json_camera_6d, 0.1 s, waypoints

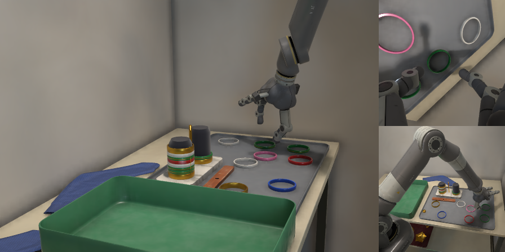R 252 4 1408, -14 78 61, -43 -61 67, 71, tips 0 -48 176, 30 125 157, 0 46 178, -30 124 157. Camera 433, -2 -97 -25
{"arm": {"position": [0.252, 0.004, 1.408], "rotation": [-0.893, 0.165, -0.418, -0.427, -0.605, 0.672], "gripper": 0.071, "thumb": [0.000, -0.048, 0.176], "index": [0.030, 0.125, 0.157], "middle": [0.000, 0.046, 0.178], "ring": [-0.030, 0.124, 0.157]}}

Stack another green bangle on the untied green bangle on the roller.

{"arm": {"position": [0.252, 0.003, 1.407], "rotation": [-0.893, 0.167, -0.417, -0.428, -0.599, 0.676], "gripper": 0.071, "thumb": [0.000, -0.049, 0.176], "index": [0.030, 0.124, 0.157], "middle": [0.000, 0.046, 0.178], "ring": [-0.030, 0.124, 0.157]}}
